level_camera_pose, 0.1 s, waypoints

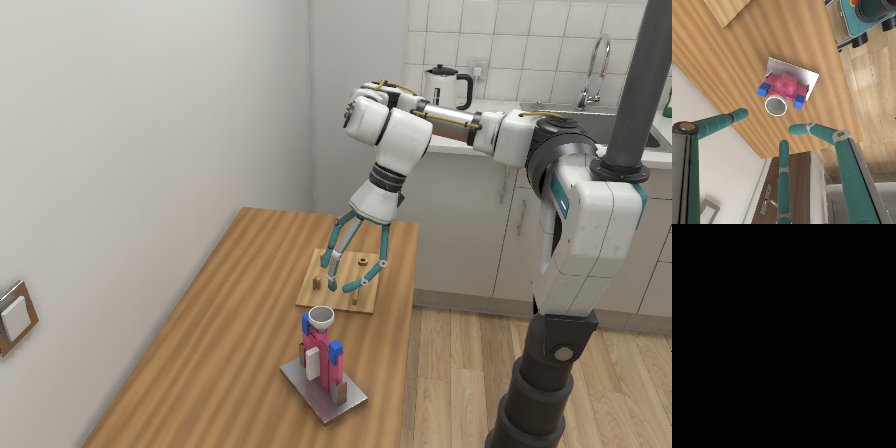R 6 600 770, -37 91 -16, 39 0 -92, 53, tips 0 -68 199, 13 7 200, -13 8 200. Base. Camera 894, 0 52 85, 100 0 0
R502650442463591484539500408053t500500500i500500500m500500500 B500500500

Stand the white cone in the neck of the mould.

R502646443463592484538499408052t500499499i501500500m499500500
